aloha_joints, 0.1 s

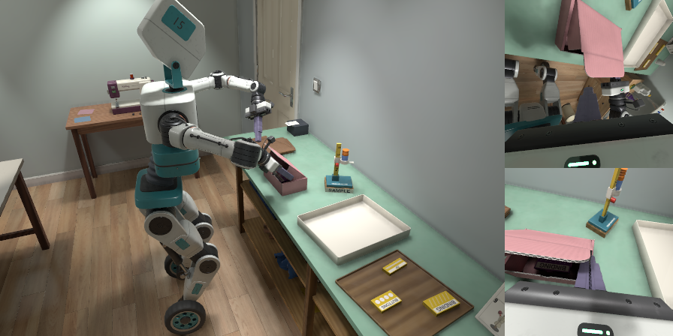R joints 89 48 -117 124 -158 61 93, 524 -157 90, 72 13 -68, 18 -98 1, 2. L joints 89 41 -87 102 121 -62 89, 418 3 216, -16 -67 -73, 62 -64 45, 0. Torso joints 324. Base. Camera 87 -1450 896, 18 85 -49, 98 -21 -2
[1.548, 0.710, -1.515, 1.779, 2.117, -1.077, 1.548, 0.00, 1.560, 0.832, -2.035, 2.172, -2.759, 1.065, 1.622, 0.01, 0.324, 0.000, 0.000, 0.000]

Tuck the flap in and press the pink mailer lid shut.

[1.455, 0.671, -1.470, 1.678, 2.224, -1.071, 1.479, 0.00, 1.557, 0.832, -2.035, 2.172, -2.767, 1.065, 1.626, 0.00, 0.324, 0.000, 0.000, 0.000]
